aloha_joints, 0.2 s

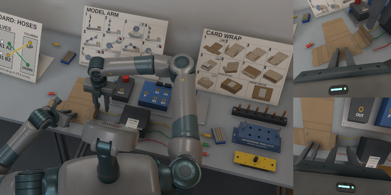R joints 99 12 -100 95 -82 82 101, 575 19 81, 0 -2 -100, -34 -94 2, 37. L joints 28 39 -31 130 -140 79 19, 597 159 19, 60 -40 -69, -56 -83 0, 22. Torso joints 611. Base. Camera -540 -14 1488, 63 -9 -77, -10 -99 4
[0.485, 0.673, -0.539, 2.267, -2.436, 1.372, 0.340, 0.17, 1.732, 0.216, -1.753, 1.661, -1.430, 1.430, 1.766, 0.29, 0.611, 0.000, 0.000, 0.000]

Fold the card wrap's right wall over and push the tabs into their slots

[0.485, 0.665, -0.559, 2.241, -2.437, 1.387, 0.334, 0.17, 1.698, 0.287, -1.751, 1.740, -1.488, 1.351, 1.783, 0.29, 0.610, 0.000, 0.000, 0.000]
